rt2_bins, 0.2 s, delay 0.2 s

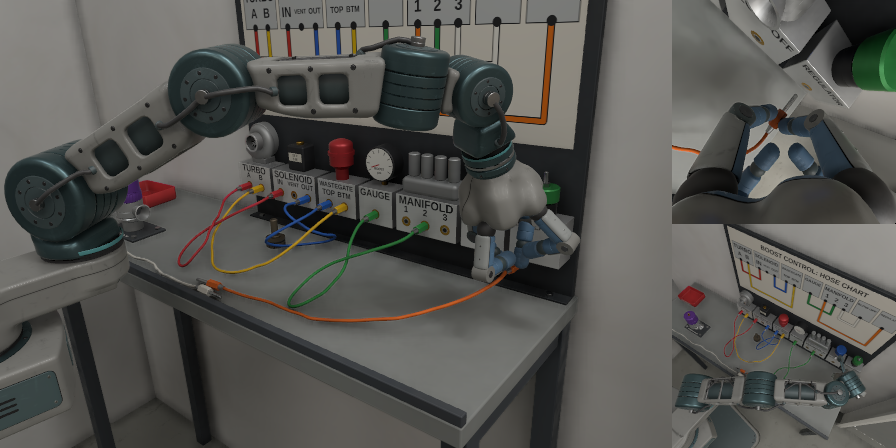R 676 -376 94, 39 -5 -92, 10 -99 9, 27, tips 0 -25 162, 3 0 152, 0 20 124, -21 0 124. Base. Camera 60 -771 431, 57 74 -36, 78 -63 -5

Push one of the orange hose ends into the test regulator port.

0 130 128 129 122 127 130 236 128 128 128 128 128 128 128 128 128 128 128 128 128 128 128
